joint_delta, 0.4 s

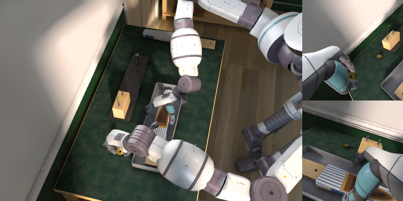R joints -41 136 47 127 37 -64 138, 676 -142 61, 15 27 -95, 87 -49 0, 89, tips 21 2 153, 29 111 155, 5 112 155. L joints 118 33 -76 76 87 -65 -4, 907 81 264, 0 0 -100, -69 72 0, 21, tips 22 -40 153, 31 -80 154, 5 -83 154. Torso joints 406. Base. Camera 942 725 1503, -14 -56 -82, -96 27 -2

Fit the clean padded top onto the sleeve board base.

R564404457539495577386507t500497500i500505500m500504499 L501500500502499500502485t502477492i499515495m501508497 B500500500
